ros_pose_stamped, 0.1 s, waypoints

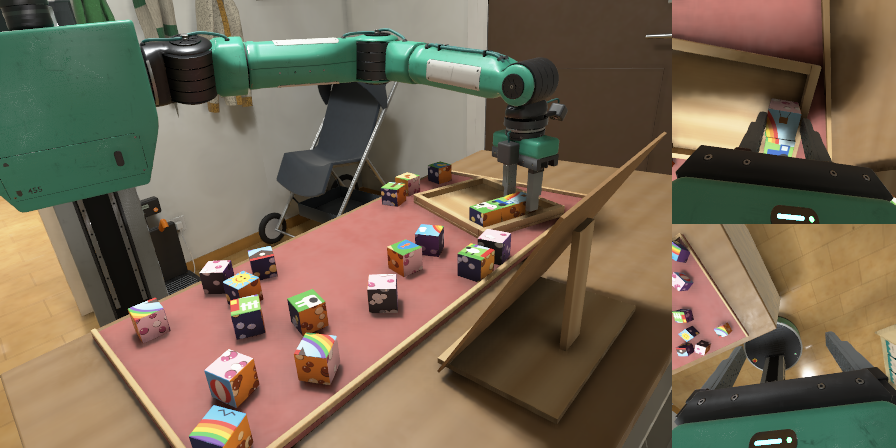R 514 -199 330, 0 0 -100, 0 -100 0, 110. L 524 704 51, -1 0 -100, 100 -9 -1, 46. Base. Camera 1077 73 385, -83 38 -41, 46 88 -11
right_pose: {position: {x: 0.5145, y: -0.1986, z: 0.3304}, orientation: {x: 1.000, y: 0.000, z: -0.001, w: 0.001}}
right_gripper: {position: 0.1100}
left_pose: {position: {x: 0.5245, y: 0.7044, z: 0.0508}, orientation: {x: -0.739, y: -0.674, z: 0.002, w: 0.004}}
left_gripper: {position: 0.0462}
base: {forward: 0.0000, left: 0.0000, turn_left: 0.000}

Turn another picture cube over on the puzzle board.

right_pose: {position: {x: 0.5143, y: -0.1986, z: 0.3306}, orientation: {x: 1.000, y: 0.000, z: -0.001, w: 0.000}}
left_pose: {position: {x: 0.5240, y: 0.7039, z: 0.0515}, orientation: {x: -0.736, y: -0.677, z: 0.003, w: 0.007}}
base: {forward: 0.0006, left: 0.0002, turn_left: -0.001}
